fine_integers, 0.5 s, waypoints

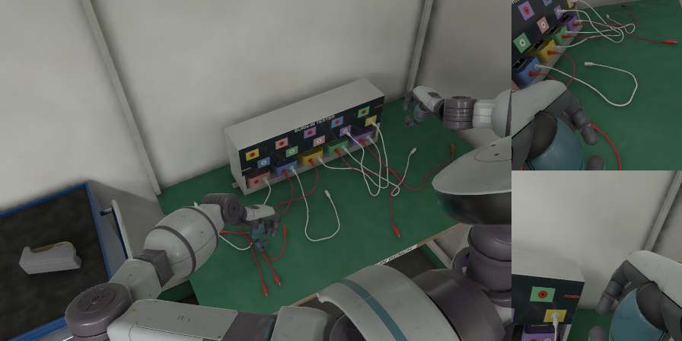R 684 -456 243, 43 10 -90, 82 -47 34, 7, tips 24 39 133, 26 78 135, 9 55 93. L 570 120 72, -29 -6 -96, -53 84 11, 7, tips 24 -39 133, 26 -78 136, 9 -54 92. Base. Camera -124 405 1190, 64 -25 -73, -43 -90 -8
68442,-45579,24306,24913,15361,6407,703,2400,3871,13336,2646,7777,13524,897,5451,9268,57023,12030,7189,8128,-27241,-381,665,2411,-3895,13309,2619,-7790,13557,881,-5410,9233,0,0,0

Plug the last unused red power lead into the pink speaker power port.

68473,-45611,24298,24911,15358,6411,729,2402,3890,13336,2647,7769,13527,898,5454,9281,51223,14157,2446,-115,-28609,-804,671,2423,-3907,13305,2616,-7785,13554,881,-5415,9248,1,-1,-1
